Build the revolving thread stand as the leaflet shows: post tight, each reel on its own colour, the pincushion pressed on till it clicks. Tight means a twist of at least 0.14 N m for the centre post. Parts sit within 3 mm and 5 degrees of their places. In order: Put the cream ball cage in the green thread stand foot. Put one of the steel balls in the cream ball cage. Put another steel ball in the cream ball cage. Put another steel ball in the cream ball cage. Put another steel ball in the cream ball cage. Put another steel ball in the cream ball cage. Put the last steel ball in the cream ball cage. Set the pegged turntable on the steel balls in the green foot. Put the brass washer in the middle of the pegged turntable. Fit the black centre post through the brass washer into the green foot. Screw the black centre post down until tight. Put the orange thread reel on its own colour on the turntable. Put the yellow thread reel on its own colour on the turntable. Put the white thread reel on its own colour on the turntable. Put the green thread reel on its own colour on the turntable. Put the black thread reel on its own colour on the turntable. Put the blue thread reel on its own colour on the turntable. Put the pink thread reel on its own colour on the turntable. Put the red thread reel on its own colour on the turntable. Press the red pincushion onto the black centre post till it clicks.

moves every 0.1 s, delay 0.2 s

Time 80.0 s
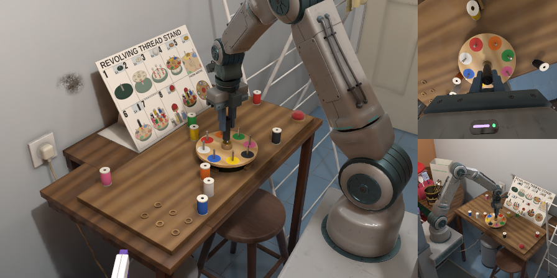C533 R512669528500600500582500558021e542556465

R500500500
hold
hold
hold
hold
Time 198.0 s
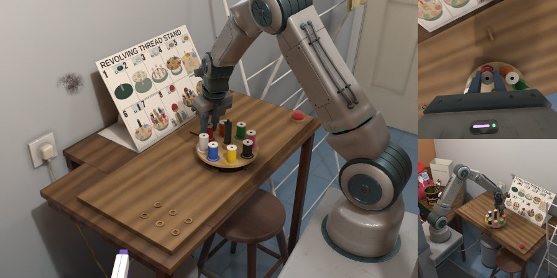C533 R499678538488598516581500559025e535562469

hold
hold
hold
R500501500500500500511
hold
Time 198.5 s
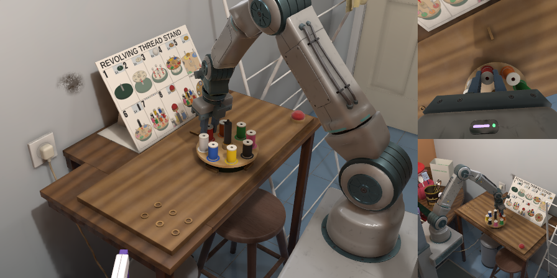C533 R499679538488598516581500559025e534563469

R500499500
R500490500e499497493
R501481500e502493490
R505474503
R513472508499501499528
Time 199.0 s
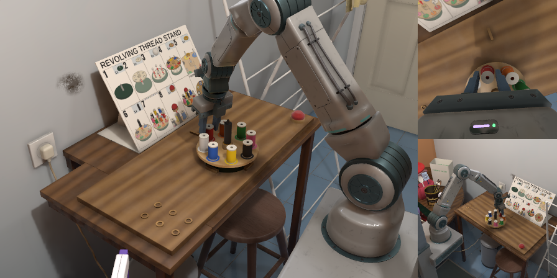C533 R499676538488598516581500559036e534563468

R525480514498501499500
R534490520498501499500
R541499525498501498500
R544505526497500498500
R544508525497500498500
